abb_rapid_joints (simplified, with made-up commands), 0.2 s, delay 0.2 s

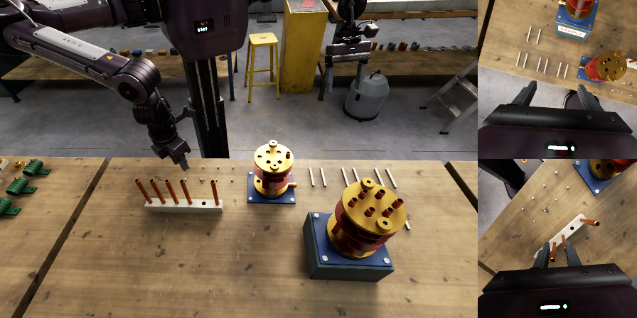R joints 106 62 -121 116 -68 5 -151, 405 -259 218, -4 10 -99, 92 38 0, 30. L joints 123 73 -116 123 -70 -1 -60, 478 269 349, 37 -13 -92, -34 -94 0, 82. Torso joints 917. Base. Camera 898 -288 736, -61 28 -75, 46 89 -4
T_ROB_R: MoveAbsJ [106.5,62.2,-121.4,115.6,-68.4,4.9,-151.2], v10, fine, tool0;
T_ROB_R: g_MoveTo 29.9;
T_ROB_L: MoveAbsJ [122.9,72.6,-115.8,123.1,-69.6,-0.7,-59.8], v10, fine, tool0;
T_ROB_L: g_MoveTo 82.4;
Set_torso [917.1];
Set_base [0.0,0.0,0.0];

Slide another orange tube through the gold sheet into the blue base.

T_ROB_R: MoveAbsJ [106.1,56.6,-123.2,110.5,-68.3,1.6,-167.9], v150, fine, tool0;
T_ROB_L: MoveAbsJ [123.0,72.6,-115.7,123.2,-69.7,-0.7,-59.7], v10, fine, tool0;
